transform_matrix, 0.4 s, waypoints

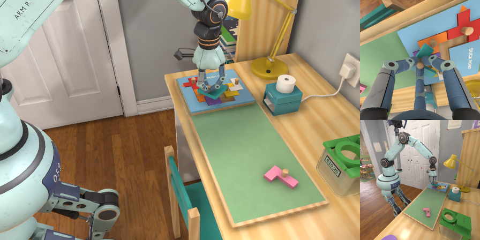R 511 184 92, 2 -1 -100, 71 70 1, 7, tips 0 -11 146, 10 6 146, -10 6 145. Base. Camera 324 -545 641, 9 73 -68, 99 -16 -4
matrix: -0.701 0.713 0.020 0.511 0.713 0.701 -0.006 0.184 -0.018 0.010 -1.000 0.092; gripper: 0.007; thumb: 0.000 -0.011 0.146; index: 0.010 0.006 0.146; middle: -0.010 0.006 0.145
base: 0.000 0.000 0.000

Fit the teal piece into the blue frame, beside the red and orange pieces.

matrix: -0.153 0.988 0.033 0.510 0.988 0.153 -0.014 0.267 -0.019 0.031 -0.999 0.087; gripper: 0.000; thumb: 0.000 0.003 0.138; index: -0.008 -0.005 0.133; middle: 0.008 -0.005 0.133
